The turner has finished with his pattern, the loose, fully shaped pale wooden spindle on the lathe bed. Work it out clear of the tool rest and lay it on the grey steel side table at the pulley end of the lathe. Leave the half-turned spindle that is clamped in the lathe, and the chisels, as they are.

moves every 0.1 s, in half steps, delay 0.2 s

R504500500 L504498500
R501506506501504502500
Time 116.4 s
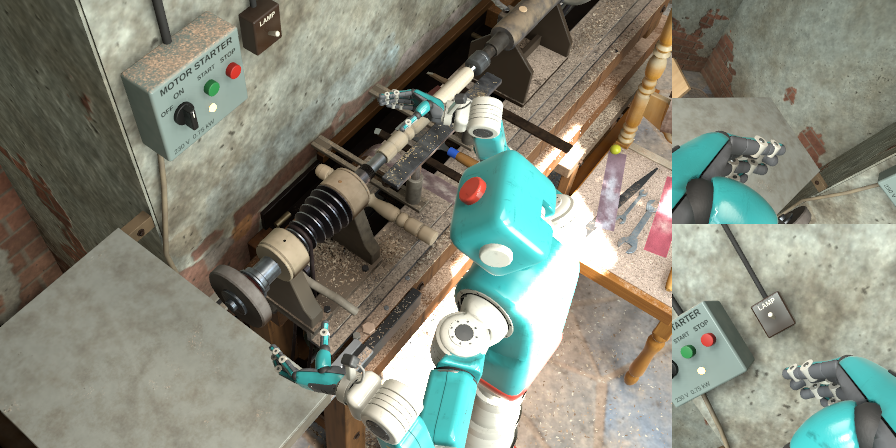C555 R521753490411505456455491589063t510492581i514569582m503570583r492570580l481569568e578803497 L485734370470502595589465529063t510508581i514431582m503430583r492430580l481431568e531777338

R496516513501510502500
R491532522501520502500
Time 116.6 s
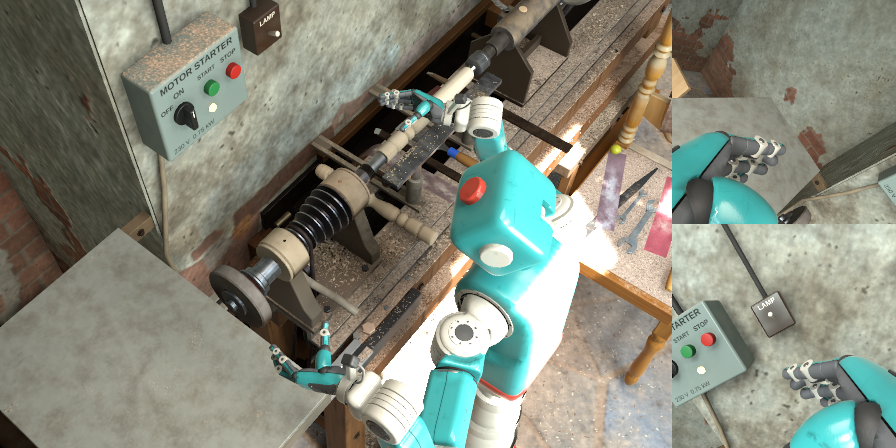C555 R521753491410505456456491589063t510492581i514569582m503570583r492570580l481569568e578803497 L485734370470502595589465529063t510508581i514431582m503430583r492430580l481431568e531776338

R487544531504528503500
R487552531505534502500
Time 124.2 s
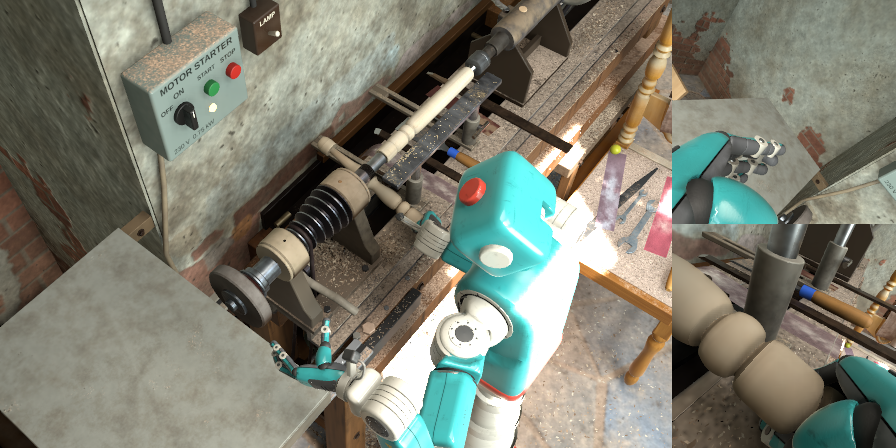C555 R538847494454585527558505582000t510527578i514533580m503531579r492539579l483538571e590836453 L485735373472506596591470529063t510508581i514431582m503430583r492430580l481431568e530777338

R522494491472482516500t501519490i499485491m500498499r500497499e535496520 L509512545479512515500
R524494490471480514500t502522487i499483489m500497498r500497499e541494524 L510512546478512518500
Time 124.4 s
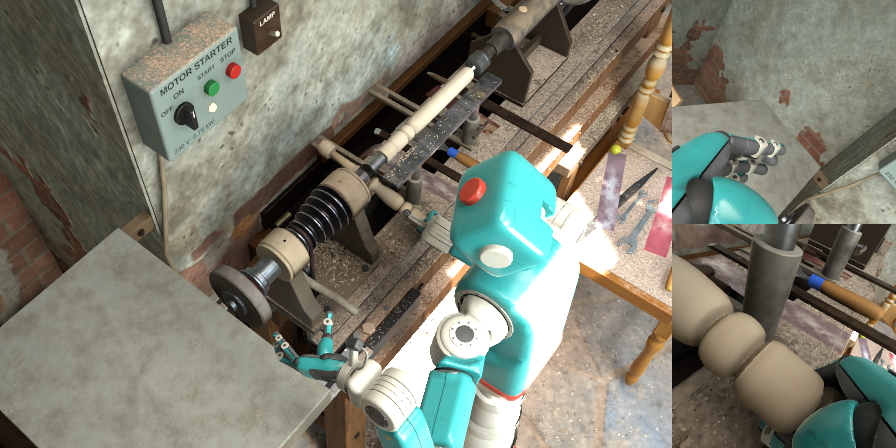C555 R539846493448584516552516584000t510527578i514533580m503531579r492538579l483538571e593836454 L486736377475512596593477527063t510508581i514431582m503430583r492430580l481431568e529777338

R529494490471480514500t502522488i499484490l500499500e539494516 L510512546478512518500
R533492490471480514500t502520489e539494507 L510512546478512518500
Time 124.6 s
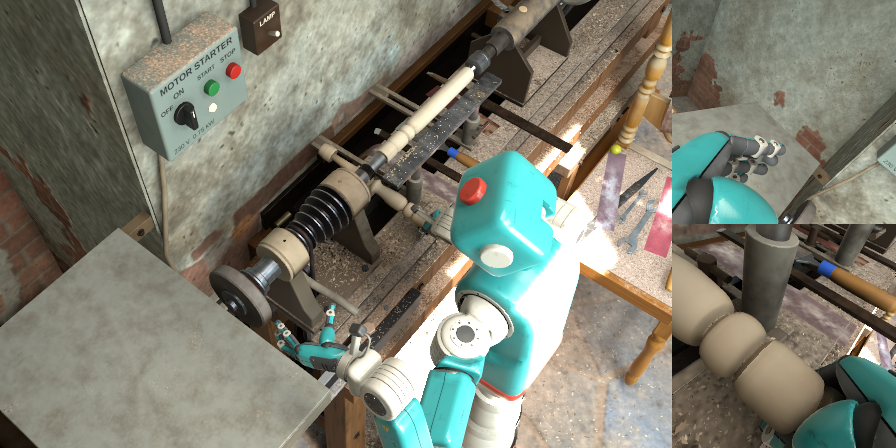C555 R541846492443582504545527585000t511528578i513533580m503530578r492536578l483537571e598835457 L487738382478518596596485525063t510508581i514431582m503430583r492430580l481431568e528778338

R538492490471478514500m501499500r500499500e545490509 L509512545478512518500
R544492489471478514500e551486508 L509512545480512517500
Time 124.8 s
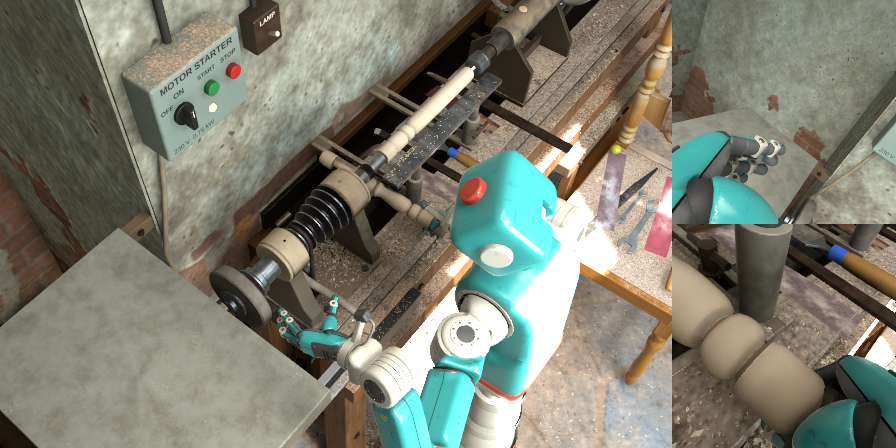C555 R544845490439579491537538585000t511528578i513533580m503529578r492535578l482537571e602835457 L487739387481524595597493522063t510508581i514431582m503430583r492430580l481431568e527778339

R550492488472476512500r500499500l501497499 L510512546480510517500
R562490489473474509500 L510512546479510520500
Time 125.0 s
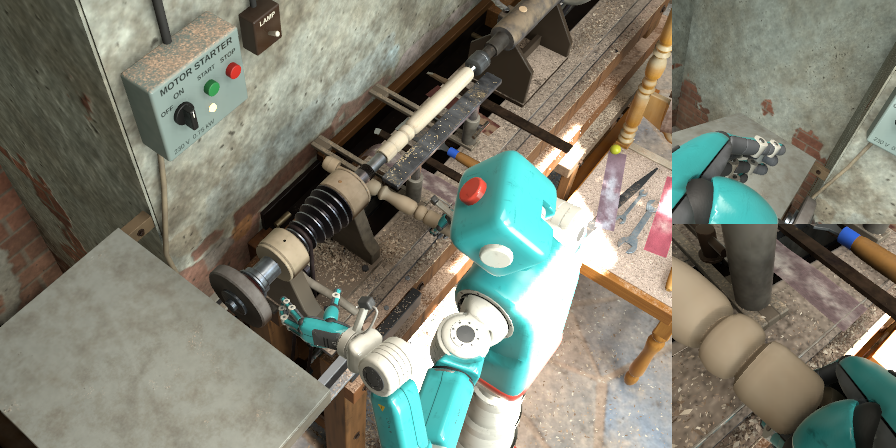C555 R548844489437574478528548583000t511528578i514533580m503529578r492534578l482537571e607833458 L488741391483530594598500518063t510508581i514431582m503430583r492430580l481431568e525777339

R572490488473474509500 L510512546479512520500
R588488489476474505500 L510512546480512519500
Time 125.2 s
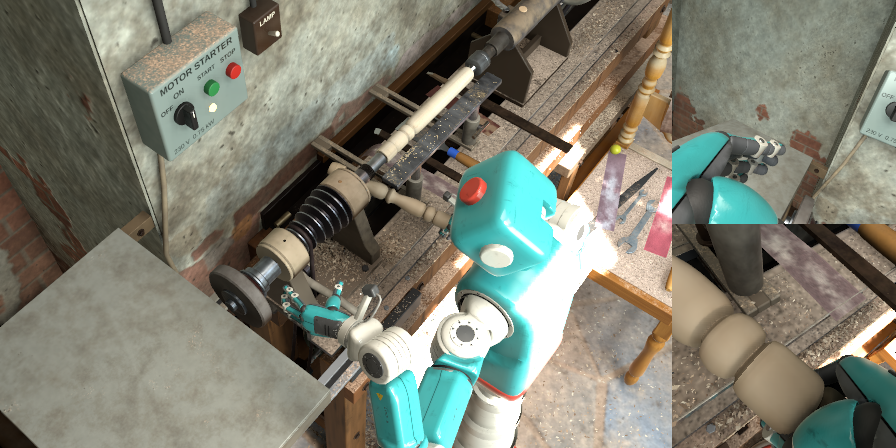C555 R552844488437571469522555581000t511528578i514533580m504529578r492534578l482536571e610832458 L489742395484535592599506515063t510508581i514431582m503430583r492430580l481431568e524777340

R602486489479472502500m500499499r500499500l502498500 L512510546480512519500
R609486490484472499500 L512510546480512519500
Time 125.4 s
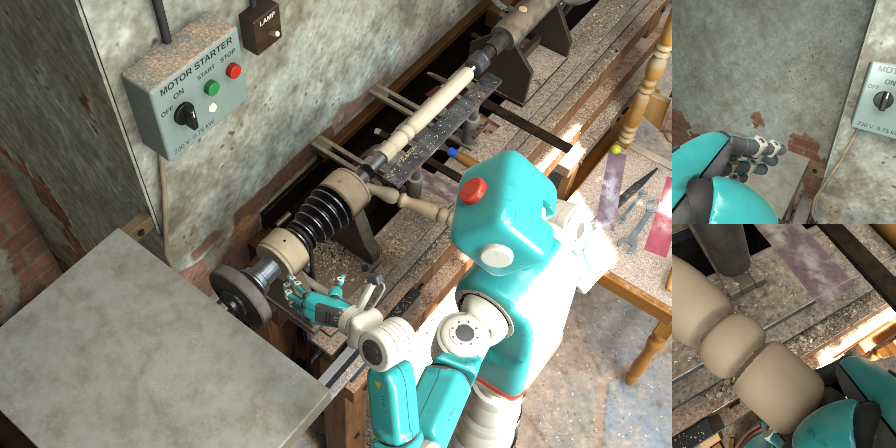C555 R563842486439565454511564576000t511528578i514533580m504529578r492534578l482536570e620828456 L489744401485542589598516509063t510508581i514431582m503430583r492430580l481431568e521776341

R609486490489474496500e564450472 L512512546481512521500
R603484491492470497500e560444476 L511512544481512521500
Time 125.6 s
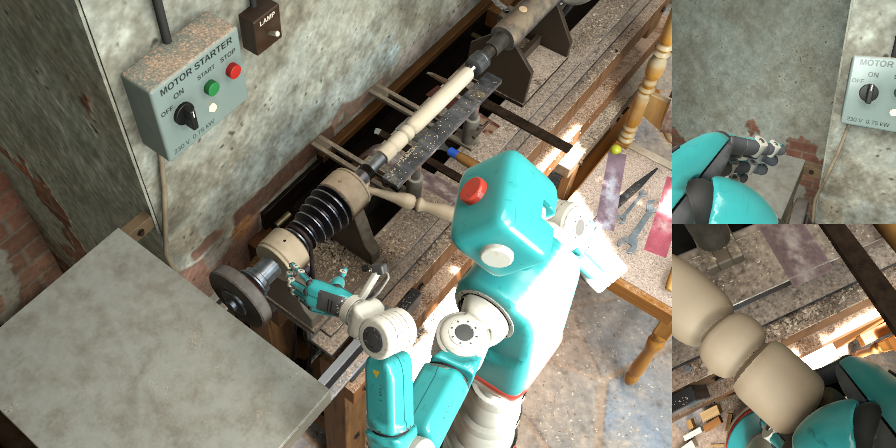C555 R574841485445562444504569572000t511528578i514533580m504529578r492533578l482535571e627824454 L490745406486548587597523503063t510508581i514431582m503430583r492430580l481431568e518775343

R593480489494466501500r500498500l502498499e546450484 L511512544481512521500
R566478489496464506500 L509510545481512521500
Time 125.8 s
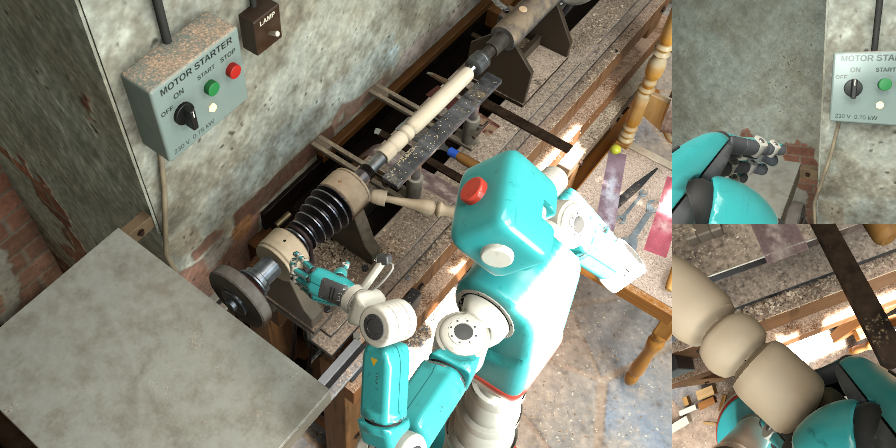C555 R585839483452561437498571570000t512528578i514533580m504529578r492533578l483535571e634818451 L491747410486552584595530497063t510508581i514431582m503430583r492430580l481431568e514775346

R535480489498464510500 L509510545482510522500
R500480491500464513500 L511512544484510522500
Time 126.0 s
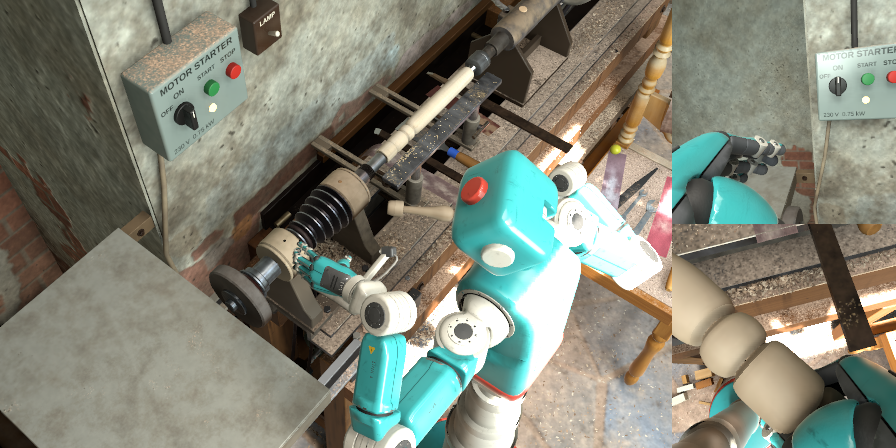C555 R593837482459559430488572568000t512528578i514533580m504529578r492532578l483535570e637814450 L492748415485557581592537491063t510508581i514431582m503430583r492430580l481431568e509775350

R474478493502466517500r500498500l500499500 L513512543484512522500
R450476494505468520500e500494540 L513510543482512522500
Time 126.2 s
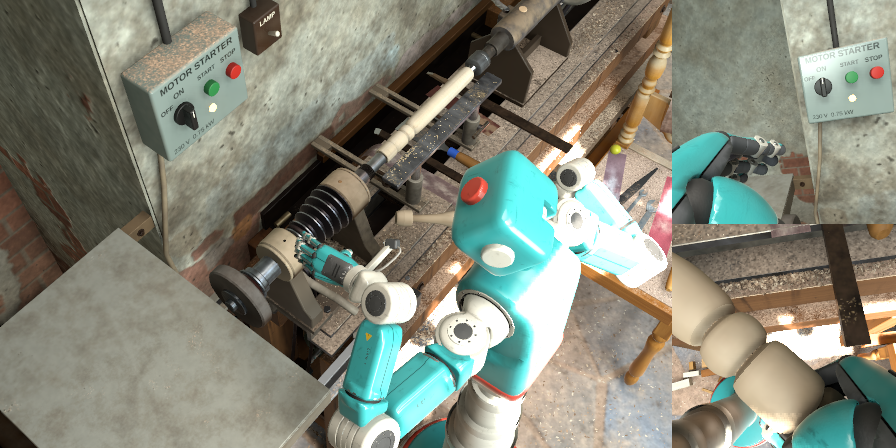C555 R594835481466558426476571566000t512528578i514533580m504529578r492531578l484535570e637813451 L493750420484560578589543485063t510508581i514431582m503430583r492430580l481431568e504775354

R432474494507470523500e497492551 L513510543482512522500
R419466499513474525500r501498499 L513510543482512522500
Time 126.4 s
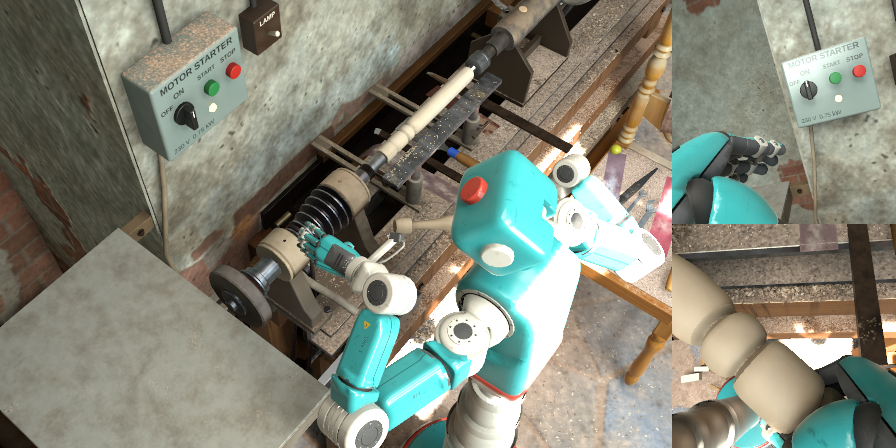C555 R590833481470557423467569564000t512528578i514533580m504529578r492530578l483535570e637813453 L494751423483563576586548480063t510508581i514431582m503430583r492430580l481431568e502775357

R411458502517478525500t500520488r500499500l502498499 L512512541484510522500
R409448506522480525500 L512510541484510522500
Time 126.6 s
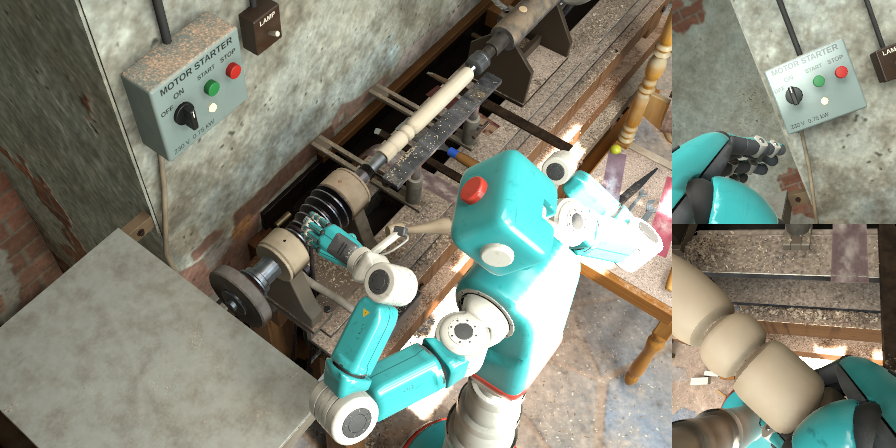C555 R581829480475558422452562562000t512528578i514533580m504529578r492529578l482535571e636813461 L495752429480567571579554471063t510508581i514431582m503430583r492430580l481431568e498775364

R411442509523484524500 L512510541482512522500
R412438511526486525500 L514510540482512522500
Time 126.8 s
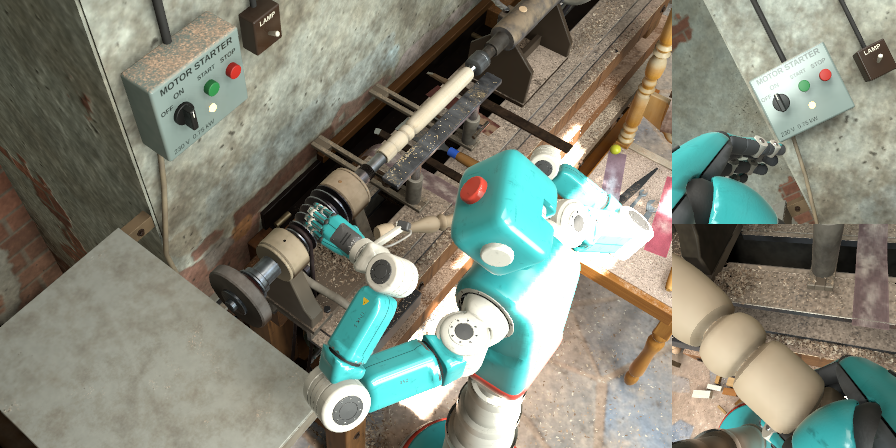C555 R573826481475560424445556562000t511528578i514533580m504529578r492529578l483535570e635813465 L496753432478569569575557467063t510508581i514431582m503430583r492430580l481431568e496775366

R410436512528488524500t501520489r500501500l501499500 L513510538484510522500
R412434513528490524500e452444587 L513510538484510522500
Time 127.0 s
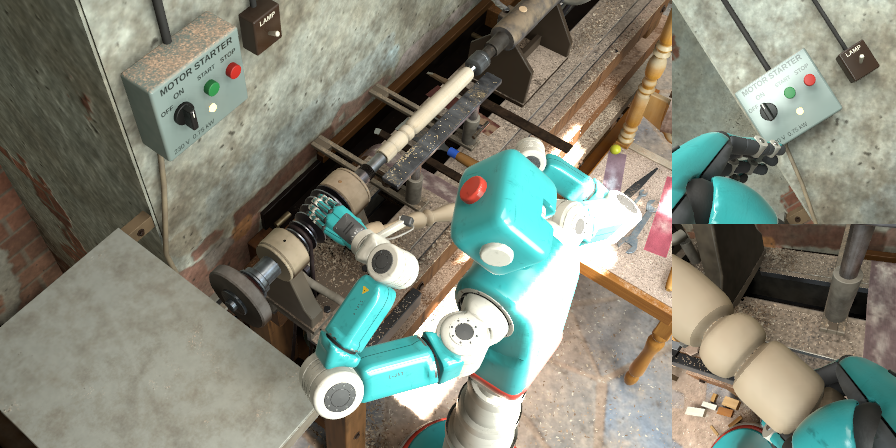C555 R564820482475565428437546563000t511529578i514533580m504529578r492529578l483535570e631812474 L496754436475572565569561460063t510508581i514431582m503430583r492430580l481431568e494774371

R415436514530492523500e449436577 L512510537484510522500
R424440514527496522500e445448559 L511510535486510521500
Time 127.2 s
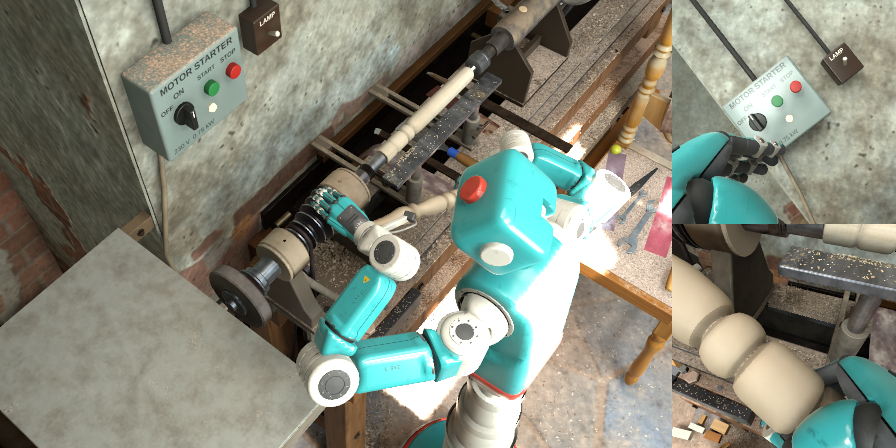C555 R555814483473570433430534563000t511528578i514533580m504529578r492529578l482535570e626807484 L498756441471573562562563454063t510508581i514431582m503430583r492430580l481431568e493773375

R433442514526498520500r501499500e431486541 L509508531487508518500
R433442514526496520500e412512531 L511508530487508518500
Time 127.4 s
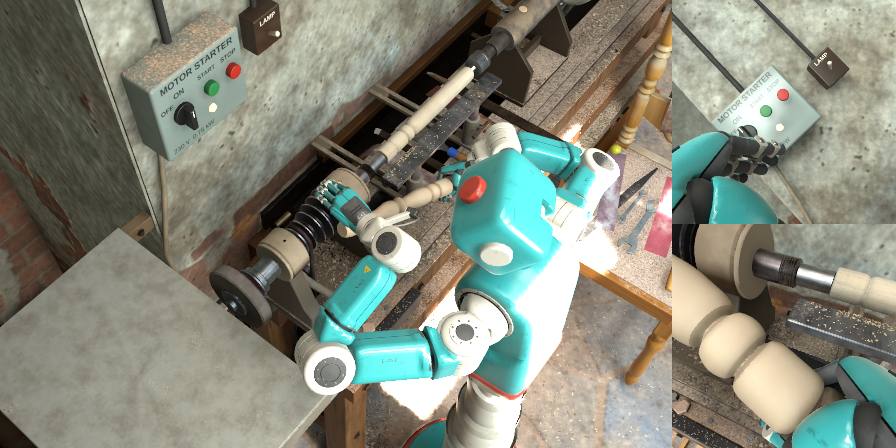C555 R544806486469575441426519564000t511528578i514533580m504529578r492530578l482535571e618798494 L499757446467575558554565447063t510508581i514431582m503430583r492430580l481431568e492773381

R424438514526496520500 L512510532485510519500
R421434513529496521500r500498499l502498499 L511510535486510521500
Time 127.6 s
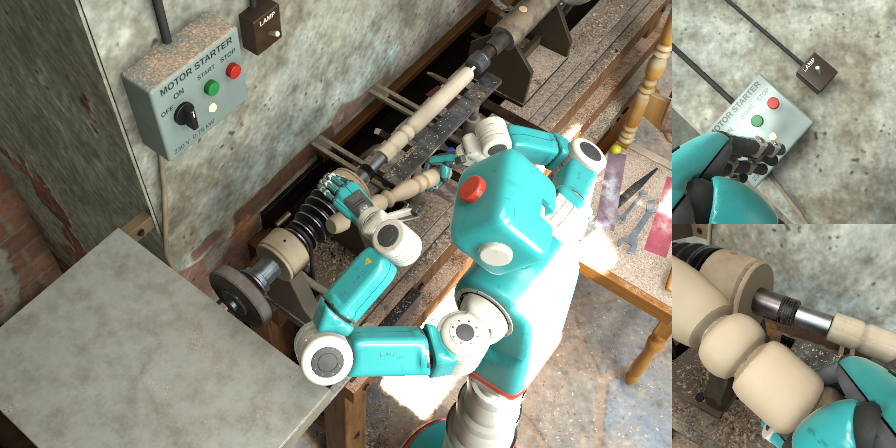C555 R537801488464578448424508565000t511528578i514533580m504529578r493529579l482535571e610799498 L499758449464575555548566442063t510508581i514431582m503430583r492430580l481431568e491772385

R426436513528496520500 L509508531487508518500
R438444511524496517500 L508506525489506514500
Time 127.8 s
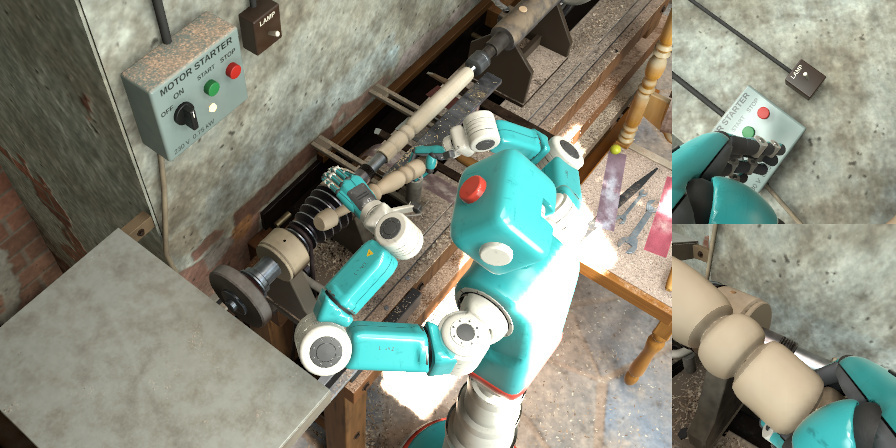C555 R531796489461579453423500564000t511528578i514533580m504529578r493529579l482535571e605800499 L500759452461575553543566438063t510508581i514431582m503430583r492430580l481431568e491772386

R454456507519498515500r500501500 L509504518492506511500
R471470504513500512500 L508502512494504510500
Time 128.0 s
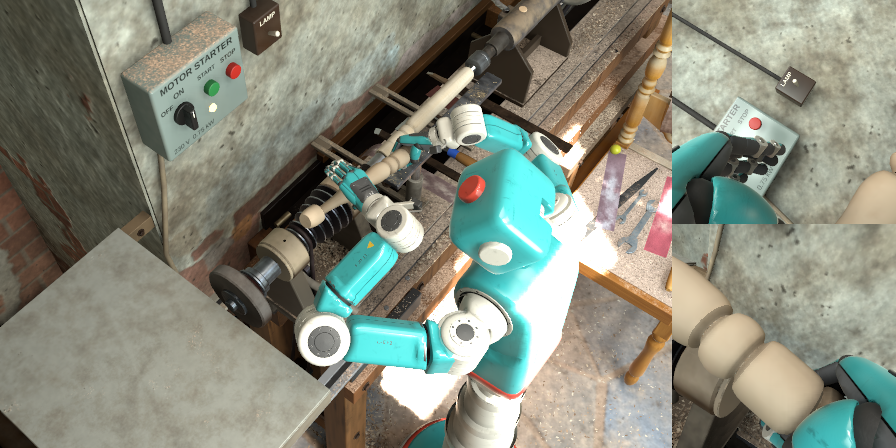C555 R521789491456581462422486561000t511528578i514533580m504529578r493528578l482534570e591798501 L501760456457575550536565433063t510508581i514431582m503430583r492430580l481431568e491771391

R487484500 L504500504
R497494499r500498499l502499500 L503500501
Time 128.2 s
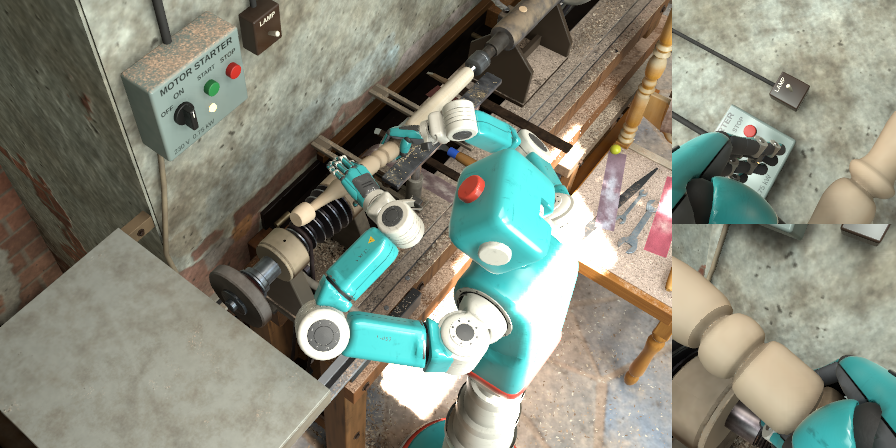C555 R518786492453581466423480560000t511528578i514533580m504529578r493529578l482534570e588797501 L501760457456575549533565431063t510508581i514431582m503430583r492430580l481431568e491771393

hold
Ri499484491r500497498
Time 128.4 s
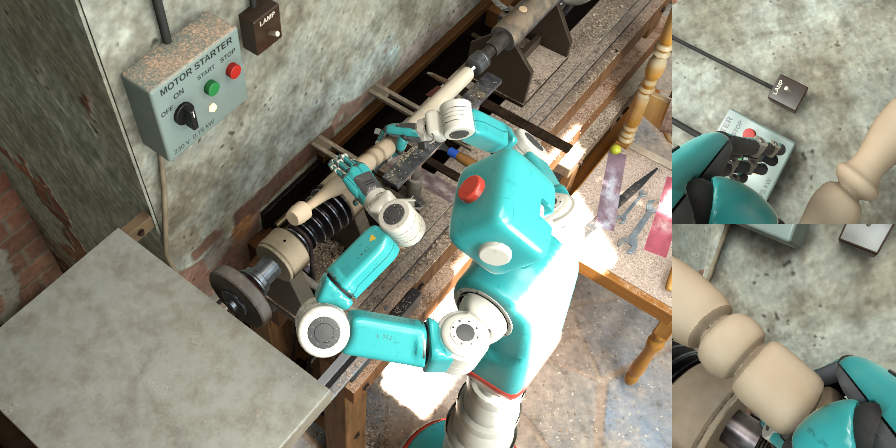C555 R517785492452581467423479560000t511528578i514533580m504529578r493528578l483535570e587797501 L501761458455575549532565431063t510508581i514431582m503430583r492430580l481431568e491770393

Rr500499500
Rr500501501
Ri499484490r500503501 L503498496
R503498496r500501500 L504498494
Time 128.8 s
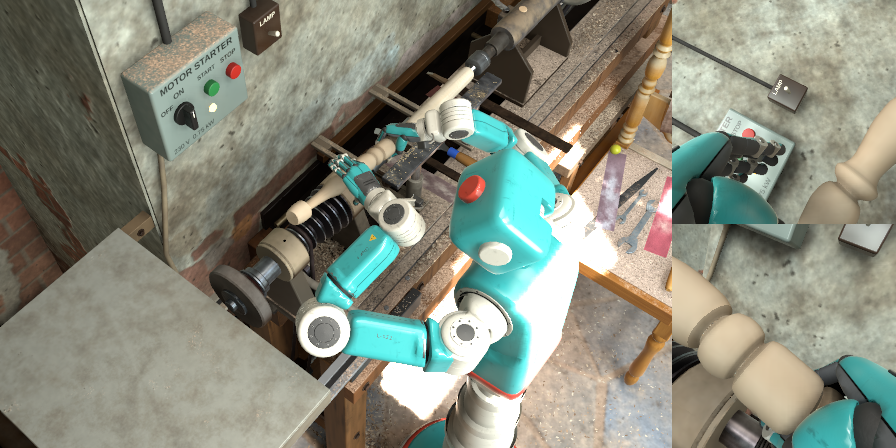C555 R517785492452581467423479560000t511528578i514533580m504529578r492528578l482535571e587797501 L501761458455575549532565431063t510508581i514431582m503430583r492430580l481431568e491771393

Rr501498499
Rr500499500
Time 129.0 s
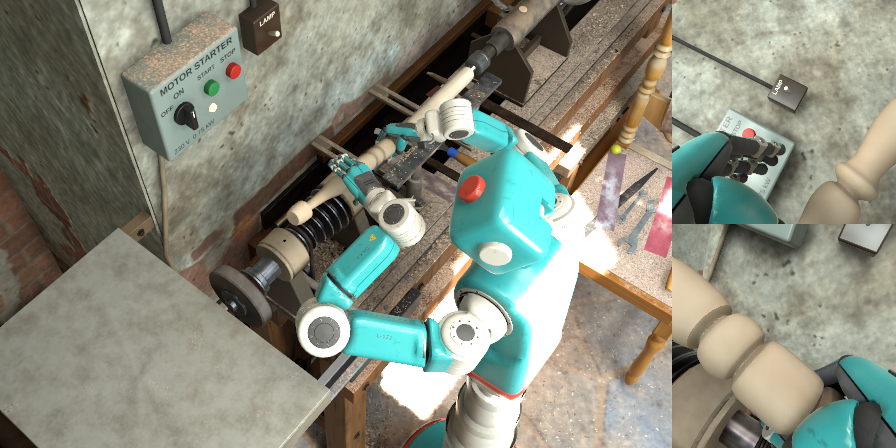C555 R517785492452581467423479560000t511528578i514533580m504529578r492529578l483535571e587797501 L501761458455575549532564431063t510508581i514431582m503430583r492430580l481431568e491771393

hold
hold
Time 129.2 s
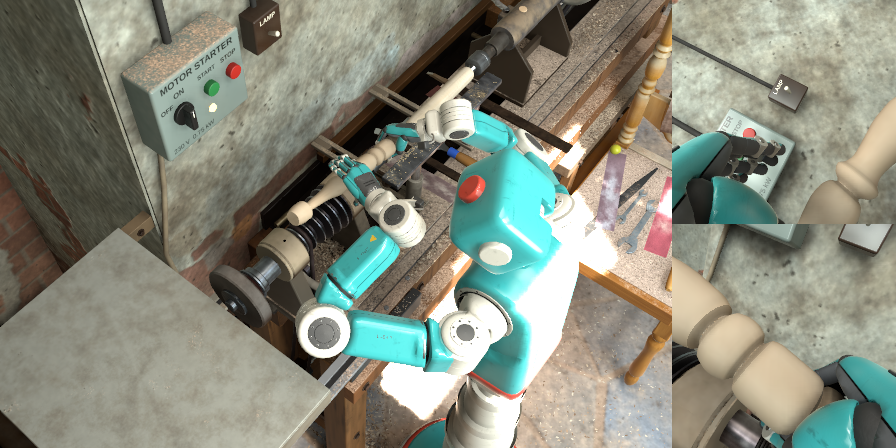C555 R517785492452581467423479561000t511528578i514533580m504529578r493528578l483535571e587797501 L502760457455575549532565431063t510508581i514431582m503430583r492430580l481431568e491770393

L497516508500498500500t500495501i500505501m500505500r500505500l500504502
L490534516500496500500
L483544524500496500500t500494500i500506500m500505500r500505500
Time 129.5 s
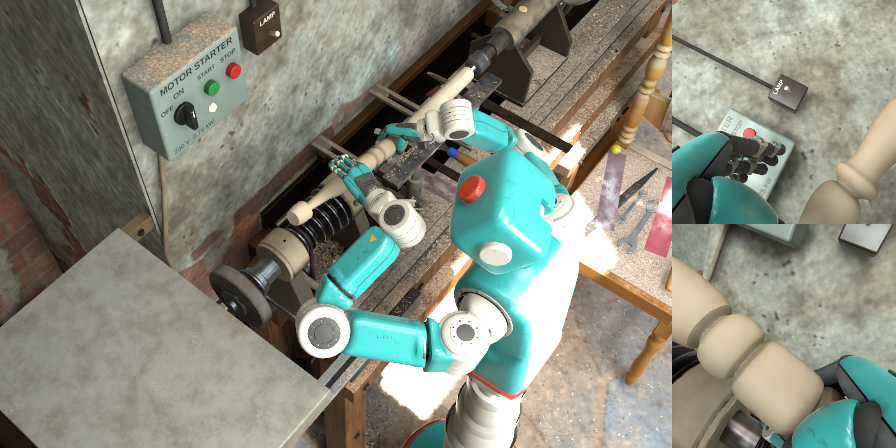C555 R517785492452581467423479560000t511528578i514533580m504529578r492528578l483535571e587797501 L502760457455575549532565431063t510508581i514431582m503430583r492430580l481431568e491770393

L480546526500496500500t500495500i500504500m500505500r500505500
L480540522t500496500i500504500m500505500r500505500l500504502
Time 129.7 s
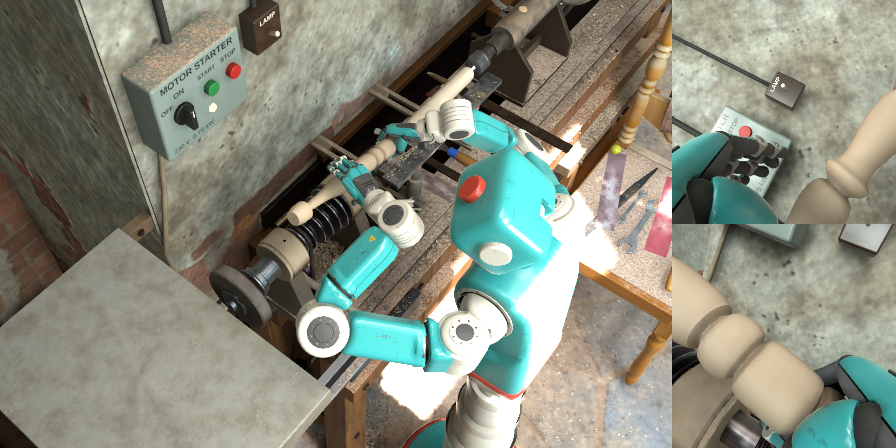C555 R517785492452581467423479560000t511528578i514533580m504529578r492528578l483535571e587797501 L500764459454575548533564431060t510504582i514435583m503434583r492434580l481434569e491773393

L483530515t500495500i500505500m500505500r500505500l500512503
Ri499485491r500499499l501499499 L490516507t500495500m500505500r500505500l500510502
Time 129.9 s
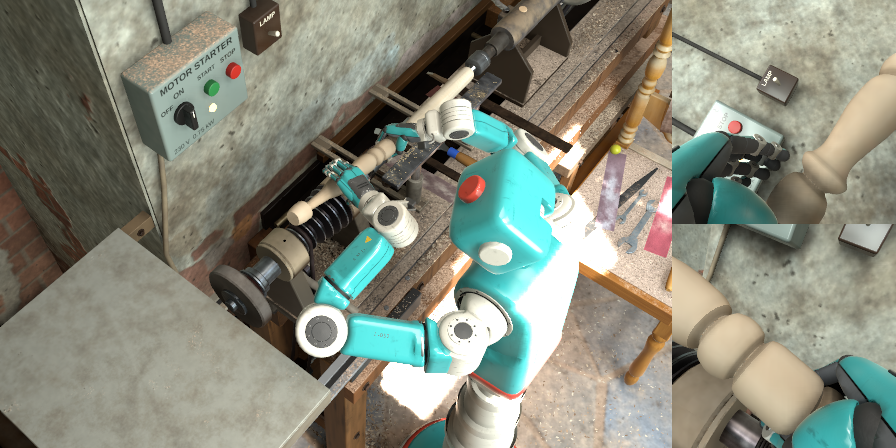C555 R517785492452581467423479560000t511528578i514533580m504529578r492528578l483535571e587797501 L498770463454575547535564432052t510500582i514438583m503437583r492437580l481435570e491777394

L498506501t500496500i500504500m500505500r500505500l501504501
Lt500495500i500504500m500505500r500505500l500504500
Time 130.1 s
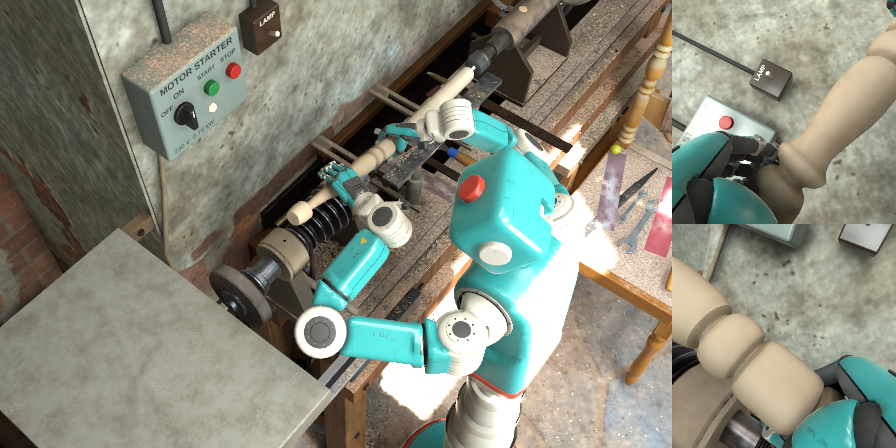C555 R517785492452581467423479560000t511528578i514533580m504529578r492528578l483535571e587797501 L496773465454575547535564432047t510498582i514441583m503440583r492440580l481443572e491779394

Lt500496500i500504500m500505500r500505500l500504500
Rr501498499 Lt500496500i500504500m500505500r500505500l500503500
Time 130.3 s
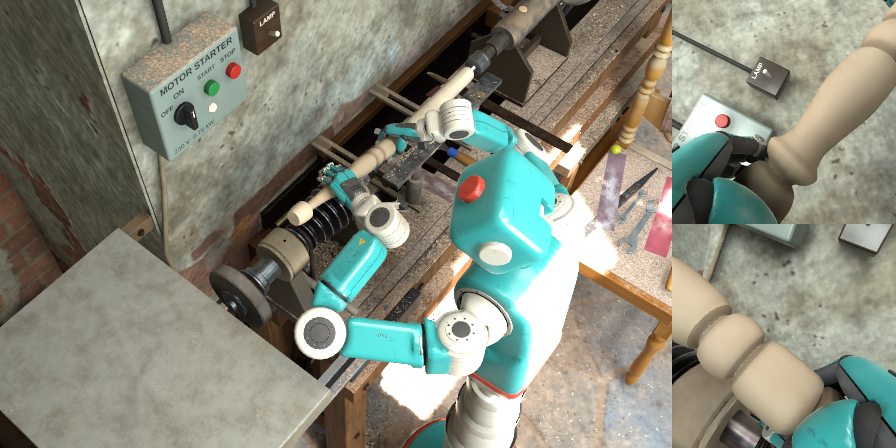C555 R517785492452581467423479560000t511528578i514533580m504529578r492528577l482535570e587797501 L495773465454575547535564432042t510495582i514443583m503443583r492443580l482445572e491779394

Lt500496500i500505500m500505500r500505500l500503500
Lt500496500i500505500m500505500r500505500l500504500
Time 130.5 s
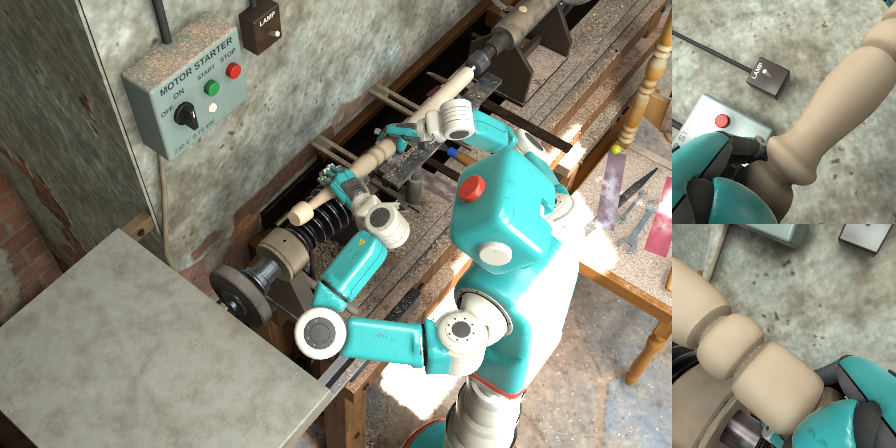C555 R517785492452581467423479560000t511528578i514533580m504529578r492528577l482535570e587797501 L496773465454575547535564432037t510493582i514445583m503446583r492445580l482448572e491779394

Lt500496500i500506500m500505500r500505500
Lt500496500i500506500m500505500r500505500l500504500
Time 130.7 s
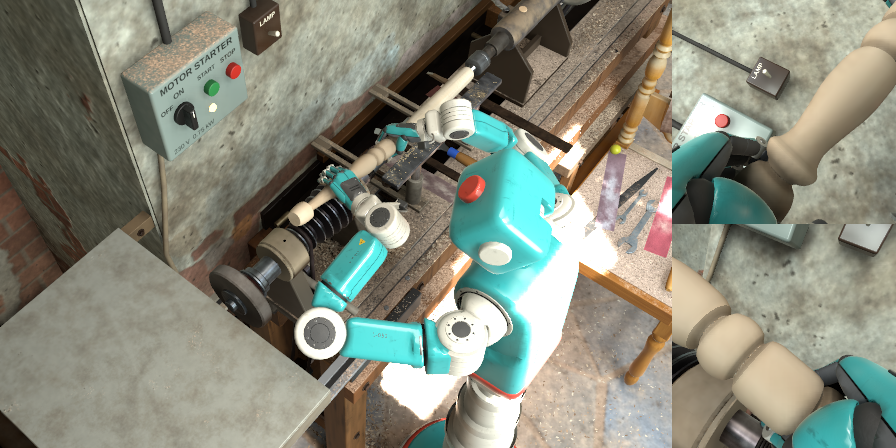C555 R517785492452581467423479560000t511528578i514533580m504529578r493527577l482535570e587797501 L496773465454575547535564432032t510491582i514448583m503449583r492449580l482449572e491779394

Lt500495500i500506500m500505500r500505500l500505500
Lt500495500i500506500m500505500r500505500l500505500
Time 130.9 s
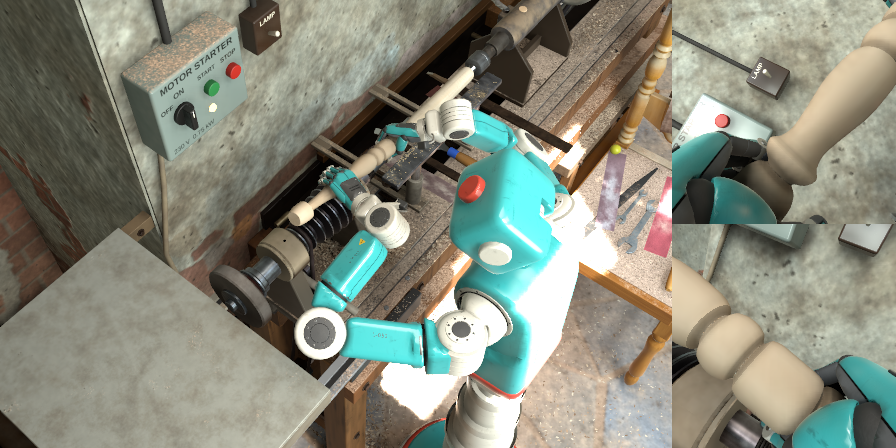C555 R517785492452581467423479560000t511528578i514533580m504529578r493527577l482535570e587797501 L496773465454575547535564432027t510488582i514451583m503452583r492452580l482452572e491779394

Lt500495500i500506500m500505500r500505500l500506500
Rt501521488r500498498 Lt500495500i500506500m500505500r500505500l500506500
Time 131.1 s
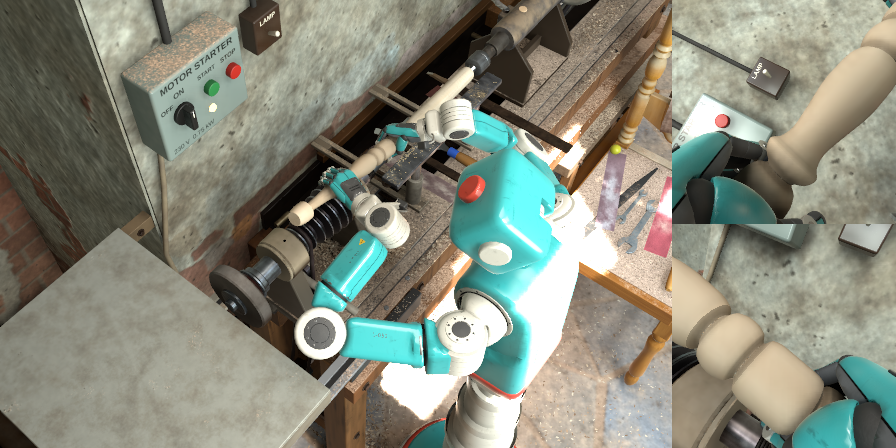C555 R517785492452581467423479560000t511528578i514533580m504529578r493527577l482535570e587797501 L496773465454575547535564432019t510485582i514456583m503456583r492455580l481455572e491779394

Lt500495500i500507500m500505500r500505500l500506500
Lt500499500i500507500m500505500r500505500l501506500
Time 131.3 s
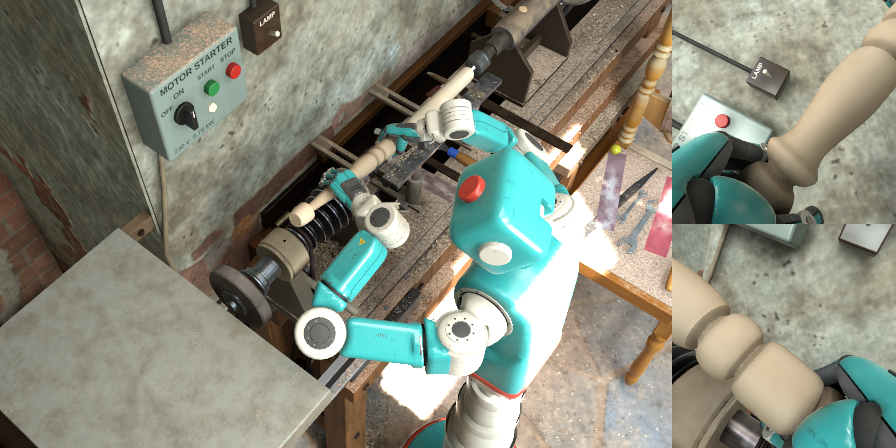C555 R517785492452581467423479560000t511528578i514532580m504529578r493527577l482535570e587797501 L496773465454575547535564432015t510483582i514458583m503458583r492458580l481458572e491779394

Li500502499m500505500r500505500
Rr500500501 Lm500505499r500505500
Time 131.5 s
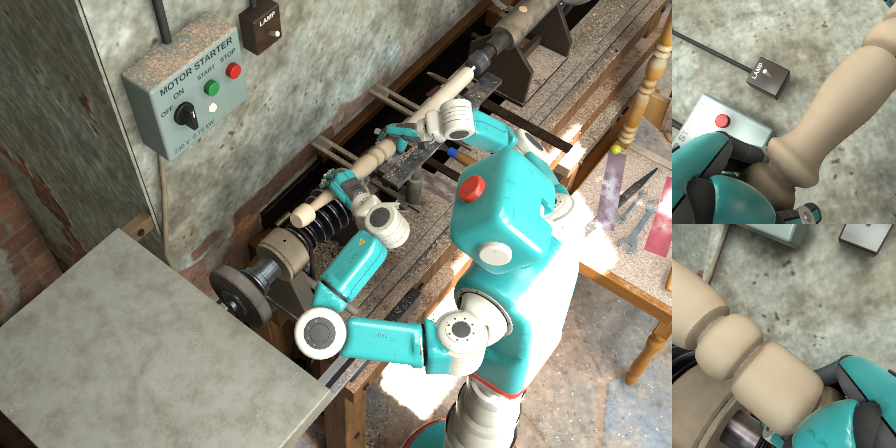C555 R517785492452581467423479560000t511528578i514532580m504529578r493526575l482535570e587797501 L495773465454575547535564432011t510482583i514460584m503462583r492462580l481463573e491779394

Lt501479493i499514495m500503498r500506500l500504499
Rr500499500l502499500 Lt504467483i499521491m500506496r500505500
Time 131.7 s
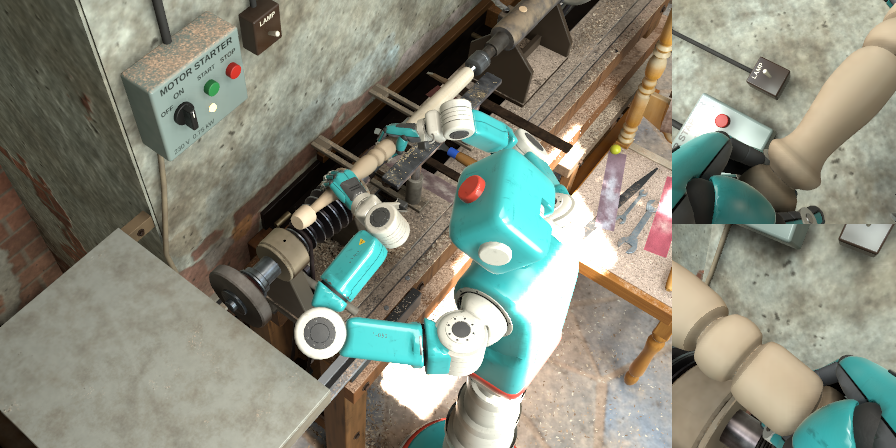C555 R517785492452581467423479560000t511528578i514532580m504529578r493526575l482535570e587797501 L495773465454575547535564432012t511484583i514460584m503464583r492464580l482465573e491779394

Rr500498498 Lt503472486i499518492m500504497l501503499
Li499519491r501505497l502502499
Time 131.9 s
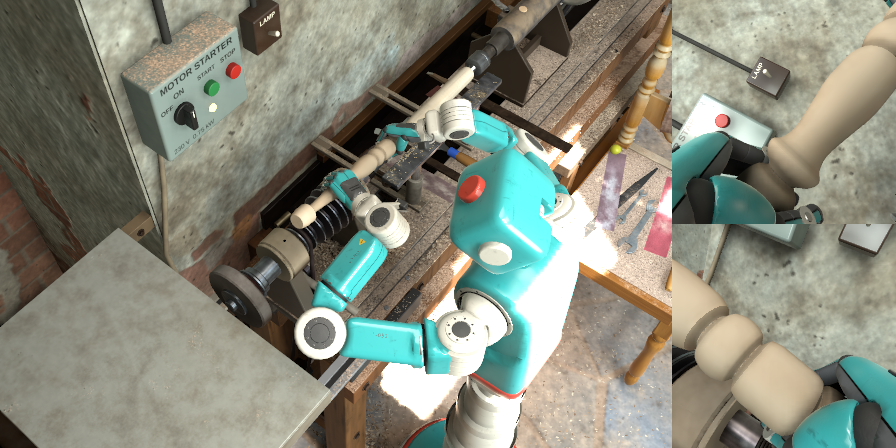C555 R517785492452581467423479560000t511528578i514532580m504529578r493527576l482535570e587797501 L496773465454575547535564432003t511478581i513463583m503467581r492468581l482467572e491779394

R501500497t500511495i499492496r500499500l501499500 Li499519490r502507496l503503499
Rt500499500i500501500r500501501l500501500 Lt501477488i499518491r501505497l502502499
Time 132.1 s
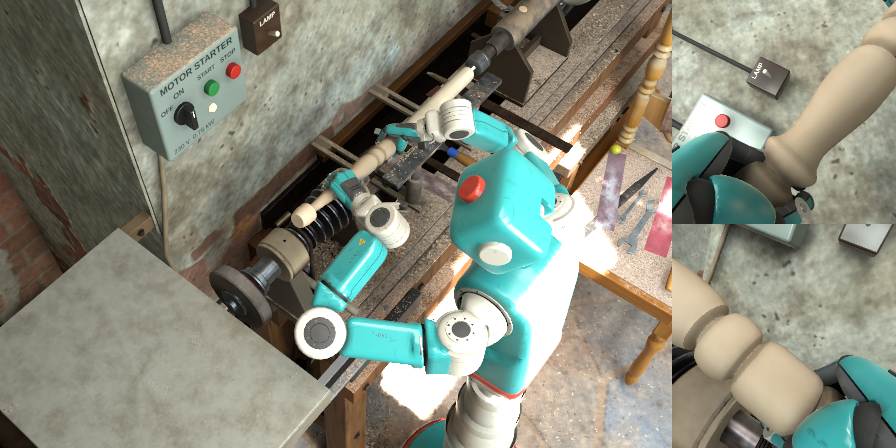C555 R517785492452581467423479560000t511529578i514532580m504529578r493526575l482535570e587797501 L495773465454575547535564432000t512475580i514465582m503470580r491469581l481468572e491779394

Rt500497500i499502500m500502500r499503501l500502500 Lr500501500
Rt499496500i498504500m501505501r500504501l500503500 Lt501475486i499516492
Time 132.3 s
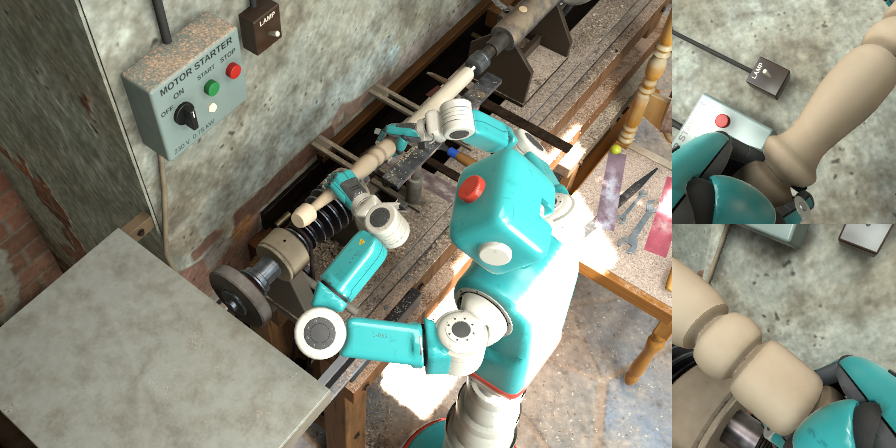C555 R517785492452581467423479560000t511528578i515533580m504528578r493526576l482535570e587797501 L495773465454575547535564432000t512475580i514466582m503470579r493472579l482469572e491779394

Rt499489502i500511501m502516503r499515503l500512501
Rt498474503i500525502m503524505r499533503l501525501 Lt502474485i499517491m500501499r501502499
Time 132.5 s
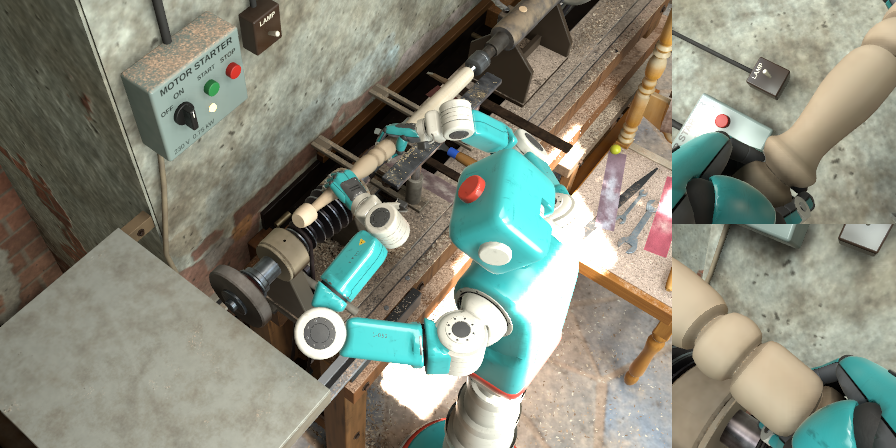C555 R517785492452581467423479561000t512526578i514534581m504528577r492527576l481536570e587797501 L496773465454575547535564432000t511476580i513466582m503470579r492472579l482469571e491779394

Rt499471502i500522502m501521504r499528503l503526499 Lr501503498
Rt499482501m499517502r501517501l501515498 Lt503472483i499518490m501502499r501504498
